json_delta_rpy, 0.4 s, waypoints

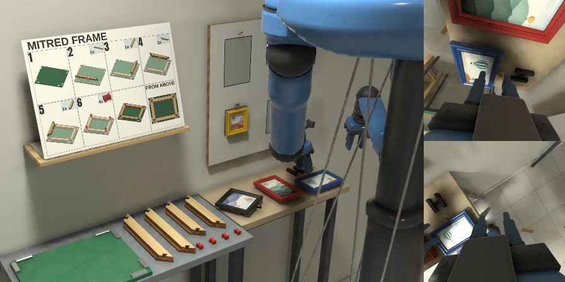R 397 -405 130, 30 -18 -94, -37 -93 6, 36. L 451 -221 65, 0 -39 -92, 100 2 -1, 36. Camera -835 1064 946, 75 -52 -40, -56 -83 1

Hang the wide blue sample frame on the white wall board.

{"right": {"position": {"x": 0.1, "y": -0.2, "z": -0.2}}, "left": {"position": {"x": 0.5, "y": -3.5, "z": -26.8}, "rotation": {"roll": -0.2, "pitch": -0.3, "yaw": -0.3}}}
